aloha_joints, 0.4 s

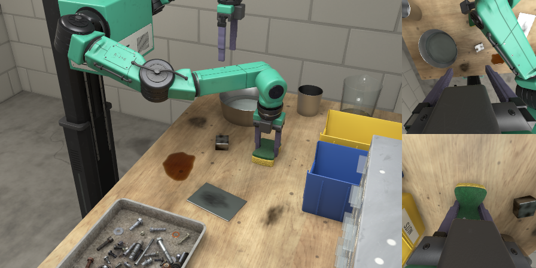R joints 66 3 -61 48 61 -88 129, 581 -41 924, 0 14 -99, -100 1 1, 44. L joints 119 25 -90 100 118 -97 77, 424 22 1185, 0 0 -100, 0 -100 0, 80. Torso joints 829. Camera 795 -1027 1620, -33 77 -54, 92 40 0
[2.073, 0.431, -1.563, 1.747, 2.060, -1.700, 1.350, 1.00, 1.157, 0.055, -1.073, 0.844, 1.067, -1.528, 2.250, 0.55, 0.829]

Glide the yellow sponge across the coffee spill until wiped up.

[2.073, 0.430, -1.563, 1.747, 2.061, -1.700, 1.351, 1.00, 1.160, 0.073, -1.064, 0.882, 1.072, -1.556, 2.239, 0.52, 0.829]
